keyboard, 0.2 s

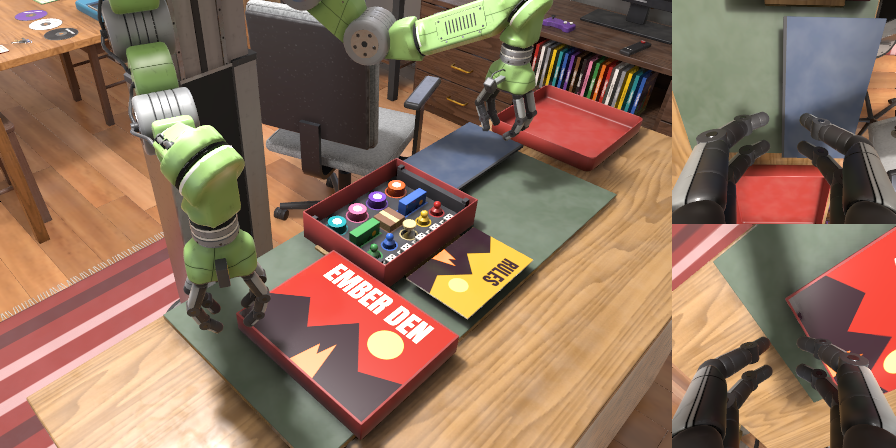R -150 623 565, 1 100 1, 97 -2 24, 29, tips 18 -23 147, 18 23 147, -18 22 147, -18 -22 146. L 349 612 1077, 1 100 1, -69 0 72, 33, tips 18 25 146, 18 -25 147, -18 -24 147, -18 24 147. Base. Camera 1546, 0 63 78, 100 0 0

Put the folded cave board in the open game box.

R> d1 L> f1 w1 B -2 -37 0.0
